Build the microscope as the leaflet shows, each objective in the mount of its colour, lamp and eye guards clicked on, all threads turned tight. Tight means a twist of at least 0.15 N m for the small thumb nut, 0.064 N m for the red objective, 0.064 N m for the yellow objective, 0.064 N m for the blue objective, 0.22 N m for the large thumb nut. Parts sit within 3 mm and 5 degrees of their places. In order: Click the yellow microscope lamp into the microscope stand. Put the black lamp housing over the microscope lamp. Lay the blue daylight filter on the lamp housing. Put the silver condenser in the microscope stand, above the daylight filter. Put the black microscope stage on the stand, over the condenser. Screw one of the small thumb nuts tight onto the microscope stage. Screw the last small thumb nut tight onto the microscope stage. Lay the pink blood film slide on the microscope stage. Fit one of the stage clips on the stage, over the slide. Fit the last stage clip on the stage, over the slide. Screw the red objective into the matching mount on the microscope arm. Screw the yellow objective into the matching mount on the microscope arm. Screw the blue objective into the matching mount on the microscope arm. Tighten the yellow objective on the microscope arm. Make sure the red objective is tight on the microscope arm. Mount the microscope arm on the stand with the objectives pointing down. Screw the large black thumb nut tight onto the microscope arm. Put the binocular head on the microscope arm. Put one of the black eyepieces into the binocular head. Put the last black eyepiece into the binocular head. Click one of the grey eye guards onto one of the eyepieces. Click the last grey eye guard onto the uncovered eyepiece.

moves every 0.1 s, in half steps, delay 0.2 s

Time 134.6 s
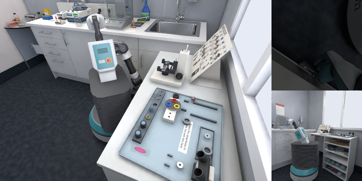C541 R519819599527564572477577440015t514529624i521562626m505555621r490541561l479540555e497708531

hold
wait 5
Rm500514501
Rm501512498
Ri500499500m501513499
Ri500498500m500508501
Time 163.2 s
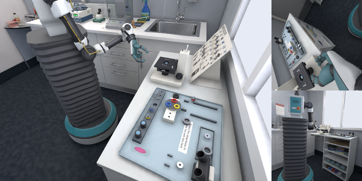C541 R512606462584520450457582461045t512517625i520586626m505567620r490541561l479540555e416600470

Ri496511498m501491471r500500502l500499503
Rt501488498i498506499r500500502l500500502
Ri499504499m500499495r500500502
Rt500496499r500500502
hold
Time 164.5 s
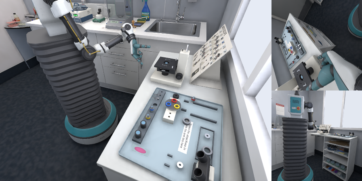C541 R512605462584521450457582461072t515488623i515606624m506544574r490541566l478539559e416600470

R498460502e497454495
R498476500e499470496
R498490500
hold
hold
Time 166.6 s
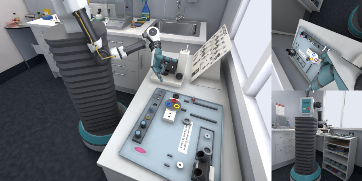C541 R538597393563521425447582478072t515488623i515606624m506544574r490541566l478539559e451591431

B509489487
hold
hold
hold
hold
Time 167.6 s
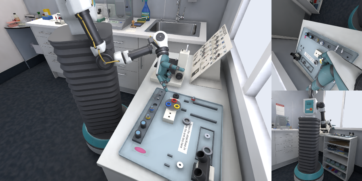C541 R540597379558520421445582481072t515488623i515606624m506544574r490541566l478539559e455591424

R501494496501504492500t500516502i500489502
R502494486504510484500
R505492475509516475500t500514501i500487501
R506490469512520467500t500509500i500489500
R505490460516526460500t500509499i500490499
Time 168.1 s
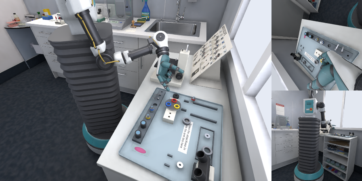C541 R540597377556518419451586485053t515502625i515595626m506544574r490541566l478539559e455591421

R504492456518532456500t500510500i500490500
R502496454522536455500t500510500i500489500
R500502456522536455500t500510500i500489500
R496508455524536455500t500504499i500494499
R492510457524538457500t502523494i503476494m500500498r500500498l501501498
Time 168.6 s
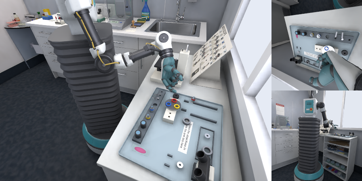C541 R541595366538514409484598509030t515516625i515578626m506544574r490541566l478539559e456588408

R490512456524540459500t500502500i500496500m501500500r500499500l501500500
R489516460525540461500t501520495i502479495m500500499r500500499l500500499
R487520460525542461500t499491502i498510502m500500502r500500501l500500501
R487520460525542461500i499510502l500500501
R487522462525544463500m500500501
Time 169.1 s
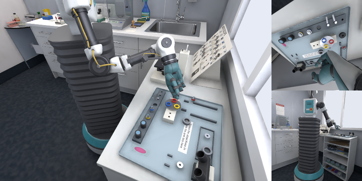C541 R538600354513525404526592527003t516533622i517558622m506543573r490540565l479539558e453582392

R489522464527544463500
R489522464525544463500
R487522464525544465500
R488524466525544465500
R488524466525546467500
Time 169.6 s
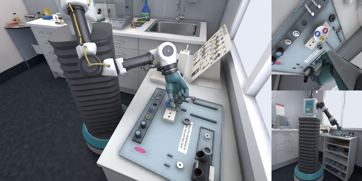C541 R534607344488546412565571528021t515522624i515572626m506543574r490540566l479539559e448573377

R491524464527548467500
R493522465527548467500
R492522467525546467500
R492522467525546467500
R495520465525548467500
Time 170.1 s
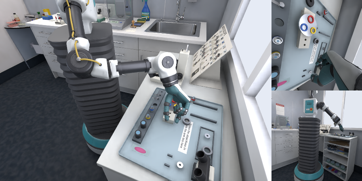C541 R531615336472570434589544509022t515522624i515572626m506543574r490540566l479539559e444564367

R497518465525548467500
R497518463525548467500
R497516463522546469500
R499516462523548467500
R501514462525548467500
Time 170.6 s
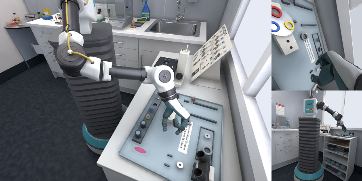C541 R530622327474589464595518476022t515522624i515572626m506543574r490540566l479539559e441556361

R501512460525548467500
R502512458524548469500
R502512458522546469500
R504510458523546467500
R502506456523546467500
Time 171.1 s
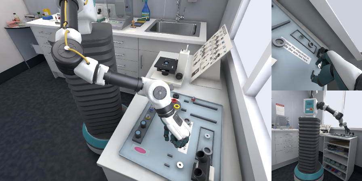C541 R531627317491599493580503440022t515522624i515572626m506543574r490540566l479539559e441554360

R502506456522542469500
R501504462520538472500
R502502468515532476500
R501500476513526480500
R501500480510520483500
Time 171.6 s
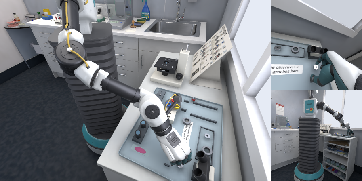C541 R533629307519598510553499415022t515522624i515572626m506543574r490540566l479539559e443556361

R502498488508514489500
R499498492505510495500
hold
hold
R499496504498500500500
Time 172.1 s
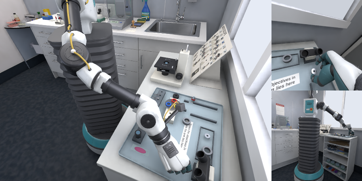C541 R534630302531594514540501408022t515522624i515572626m506543574r490540566l479539559e445558363

hold
hold
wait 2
R497496506
hold
R497494506
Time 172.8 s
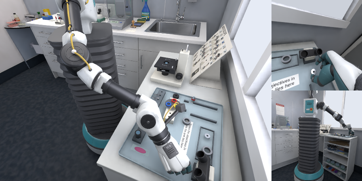C541 R534630302531594514540500408022t515522624i515572626m506543574r490540566l479539559e445558363

hold
hold
hold
R500510502
R500524502
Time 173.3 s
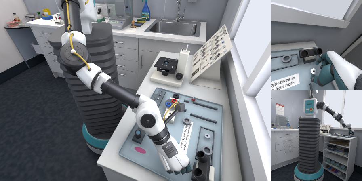C541 R533630302531594514540500408022t515522624i515572626m506543574r490540566l479539559e445558362

R499528504
R499520504
R499510504
hold
hold
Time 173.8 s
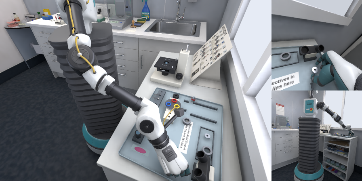C541 R534636302531594514540500408022t515522624i515572626m506543574r490540566l479539559e449562367

hold
Rt500505500i500494500
hold
Ri500494500
Rt500503500i500494499
Rt500503500i500494500
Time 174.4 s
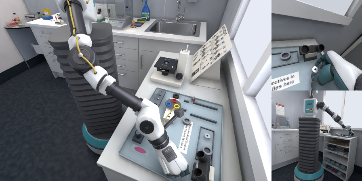C541 R534636302531594514540500408014t515526624i516567626m506543574r490540566l479539559e449562367

Rt500503500i500495500
Rt500499500i499500500
Rt500506499i501494498m500500499l500500499
Rt501513497i502488496m500500497r500500497l501500497
Rt501518495i502484494
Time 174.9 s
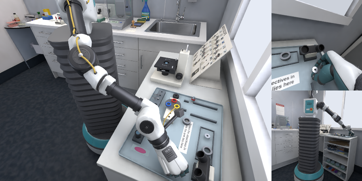C541 R534636302531594514540500408011t515527624i515563625m506543574r490540566l478539559e449562367

R497490504t501516495i502485495m500500497r500500497
R497480504t501517495i503484495m500500497r500500497l501501497
R497462504t501514496i502487496m500500497
R497442504t500508498i501491497m500500497r500500497
R499426506t500507499i500493498m500500497r500501497l500500498
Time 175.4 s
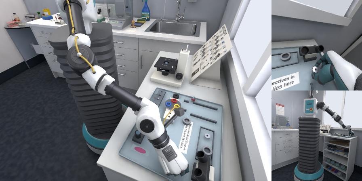C541 R534633302531594514540500408009t515529624i516561625m506544569r490540561l479540555e447560365

R504424515500496498500t500508498i501492498m500500497l500500498
R515436538500486498500t501510497i502490497m500500497r500501497
R527454568500472500500t500509498i501492498m500500497l500501498
R535468585500464502500t500507498m500501498r500501498l500501499
R531476583502466500500
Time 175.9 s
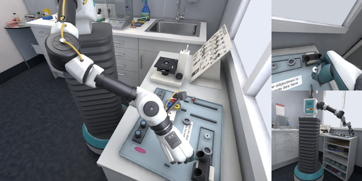C541 R537618309530594516549499413009t515529624i516562625m506544565r490541557l479540552e440545355

R525482572502472500500r500501499l500501500
R517486555500478500500i501493498
R508490533500486500500
R502492516
hold
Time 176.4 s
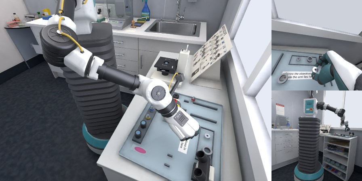C541 R543615325526594523567500426010t515528624i515562625m506545564r490542556l478542551e440541353

hold
B499503500
B496511500
B491523500
R494488511 B486535501
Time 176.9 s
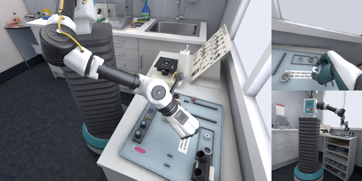C541 R542615326525594524567500426010t515528624i515562625m506545564r490542556l478542551e439541354

B483544501
B482548500
B482548500
R494500497 B483544500
B486537501
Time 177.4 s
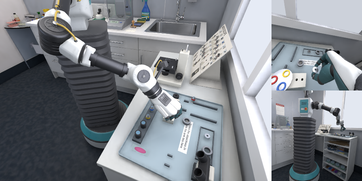C541 R530614349526594523567500426010t515528624i515562625m506545564r490542556l478542551e427540376

R503504494 B490528501
B494516500
R506500499
hold
R502500498
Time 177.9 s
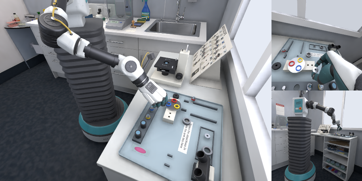C541 R523614361526594523567500426010t515528624i515562625m506545564r490542556l478542551e420542388

hold
hold
hold
hold
hold
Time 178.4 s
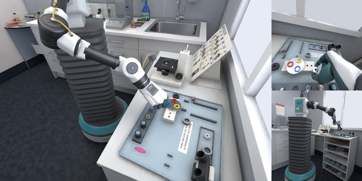C541 R524614360526594523567500426010t515529624i515562625m506545564r490542556l478542551e421541387

hold
hold
R505492521500492500500
R514486544500482500500
R526478574498470500500
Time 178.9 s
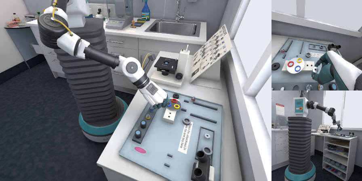C541 R524615361525594524569500427010t515529624i515562625m506545564r490542556l478542551e421541387

R536474594498462500500
R544472609500454500500
R547472615500450500500
R546472619500450500500
R548470620500450500500t501508499
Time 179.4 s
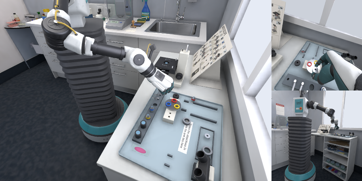C541 R533609384516594530589500454010t515529624i515562625m506545564r490542556l478542551e424546390

R549470618500450500500
R549470618500448500500t502509498i502491497
R545474611498452500500t501508498i501492498
R541474602498456500500
R533478585500464500500i501493498
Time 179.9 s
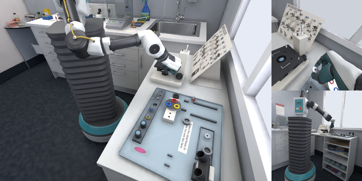C541 R545603414502594534600500497010t516529625i516562625m506545564r490542556l478542551e439562405

R527484568500470500500
R516500545500480500500
R509512525500490500500
R501514510
hold
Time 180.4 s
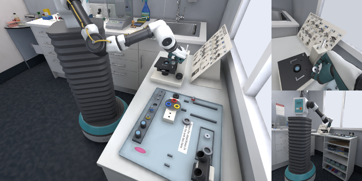C541 R551602429493594533598500520010t516529624i516562625m506545564r490542556l478542551e452568417

hold
hold
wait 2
R498496500
hold
R498496500
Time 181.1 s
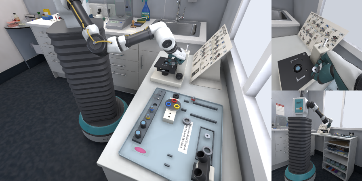C541 R551603429494594533598500519010t516529624i516562625m506545564r490542556l478542551e452568418

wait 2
R498496502
hold
R496496501498498498500
R496498501499498496500
R498506502
R498512502
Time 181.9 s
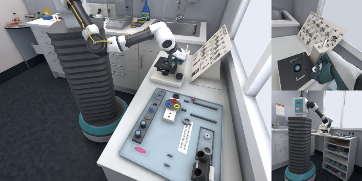C541 R551603429494594533598499520010t516529624i516562625m506545564r490542556l478542551e451568417

R497516504
R498512502
R498506502
hold
hold
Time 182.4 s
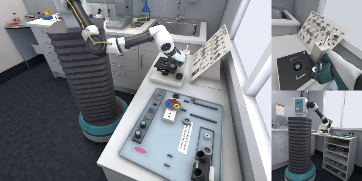C541 R551606429495594533598498520010t516529624i516562625m506545564r490542556l478542551e451569418

R496498501500536500500
R494498501500570500500
R492498503500590500500t499509498i501492498
R492498503500592500500t499510497i501490497
R494498503500598500500t500512497i501487496m500500499
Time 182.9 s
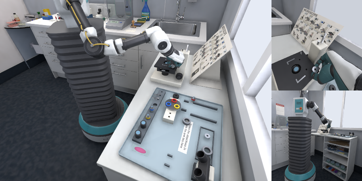C541 R551606428505594533599499490010t516529624i516562625m506545564r490542556l478542551e443575421

R494498503498598500500t502513496i502485495
R495498505498600500500t503515495i503484494r499501500
R495498505498606500500t503516495i503484494
R495498507500610500500
R497498508500612500500
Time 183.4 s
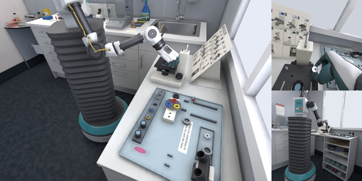C541 R550607428528594518558499418008t514529624i516560625m507545563r490543556l478542551e446585446

R499498508498612502500
R499496508498606502500
R499496506498602502500t505517495r500500499l500500499
R499496506500590502500
R499496504500574500500
